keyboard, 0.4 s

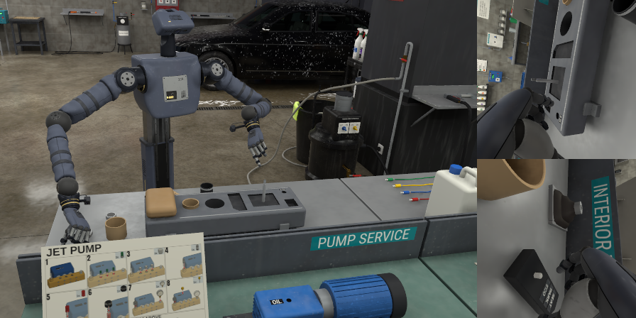R -535 870 1158, -26 80 -54, 90 0 -44, 46, tips 15 5 125, 14 89 126, 6 43 74, -10 40 66, -21 39 60. L 137 723 1660, 53 83 -15, 27 0 96, 72, tips 15 12 123, 15 -106 124, 6 -44 75, -10 -40 66, -21 -39 60. Base. Camera 914, 2 40 92, 100 -4 0

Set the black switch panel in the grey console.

R> d1 f18 x9 thumb 0 6 0 index 0 -6 0 L> x1
